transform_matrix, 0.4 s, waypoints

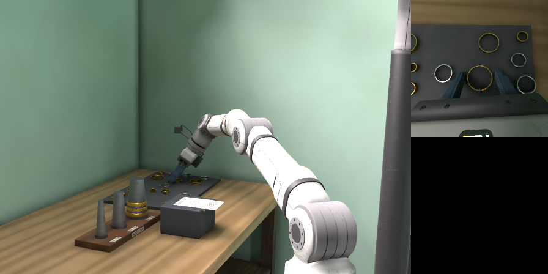R 657 -561 29, 55 9 -83, 16 -99 0, 59. Base. Camera -77 1003 465, 36 -92 -17, -93 -37 2
matrix: 0.822 0.156 0.548 0.657 0.129 -0.988 0.088 -0.561 0.555 -0.002 -0.832 0.029; gripper: 0.059
base: 0.000 0.000 0.000

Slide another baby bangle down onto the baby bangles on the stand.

matrix: 0.821 0.156 0.549 0.657 0.129 -0.988 0.088 -0.561 0.555 -0.001 -0.832 0.027; gripper: 0.051
